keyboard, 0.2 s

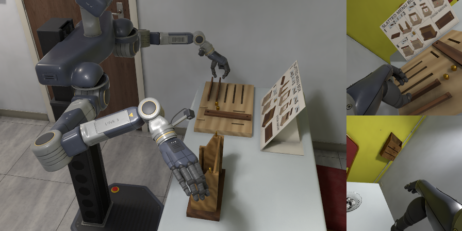R 31 707 663, 21 91 -36, 47 -42 -78, 96, tips 15 -12 123, 21 106 124, 4 106 125, -13 107 122, -28 104 102. L 223 946 1693, 2 100 -2, -98 3 20, 28, tips 15 -25 124, 24 -69 125, 6 -68 125, -10 -40 66, -21 -40 60. Base. Camera 1084, -2 58 81, 100 3 0

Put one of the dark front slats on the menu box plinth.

L> f27 w5 i1 j1
